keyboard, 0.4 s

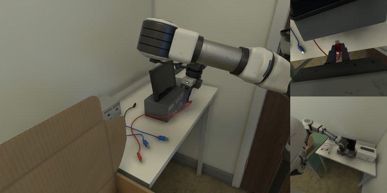R 170 431 780, -19 98 5, 56 7 83, 16. Base. Camera 520, -2 46 89, 100 4 0

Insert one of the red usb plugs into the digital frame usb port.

> d21 f17 w32 i1 q1 l1 x9
